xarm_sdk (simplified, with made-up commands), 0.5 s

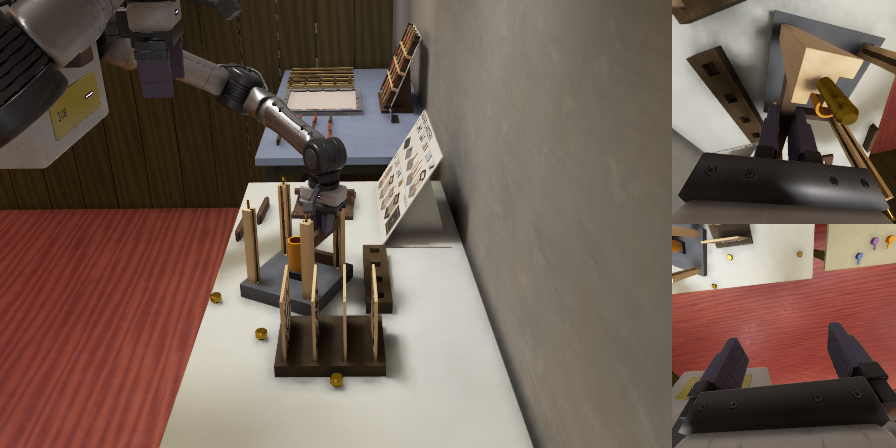R 320 -227 643, 0 0 -100, 9 -100 0, 94. L 508 208 192, -5 2 -100, -90 44 6, 14. Base. Camera 577 -1088 854, -3 89 -45, 100 2 -2
right.set_servo_cartesian([319.7, -227.0, 642.5, 179.9, 0.1, 5.4])
right.set_gripper_position(850)
left.set_servo_cartesian([508.2, 207.9, 192.3, 176.6, -0.1, -116.1])
left.set_gripper_position(127)
base.move(0.0, 0.0, 0.0)

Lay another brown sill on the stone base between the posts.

right.set_servo_cartesian([319.4, -227.0, 642.5, 179.9, 0.1, 5.4])
left.set_servo_cartesian([507.6, 207.6, 100.7, 175.8, -0.1, -116.1])
left.set_gripper_position(100)
base.move(0.0, -0.2, 0.0)
